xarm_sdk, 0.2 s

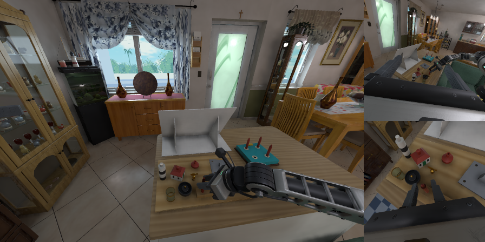R 416 -154 82, 56 43 -71, 60 -80 0, 33. L 362 253 399, 41 -91 -7, -91 -40 -5, 110. Base. Camera 130 -17 493, 88 -16 -45, -18 -98 0
right.set_servo_cartesian([415.6, -154.0, 82.0, -179.8, -44.8, 37.1])
right.set_gripper_position(257)
left.set_servo_cartesian([361.5, 252.8, 398.7, -141.8, -84.9, -104.2])
left.set_gripper_position(850)
base.move(0.0, 0.0, 0.0)

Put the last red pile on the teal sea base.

right.set_servo_cartesian([415.6, -154.5, 82.6, -180.1, -45.0, 37.3])
left.set_servo_cartesian([361.6, 252.9, 398.6, -141.8, -84.9, -104.2])
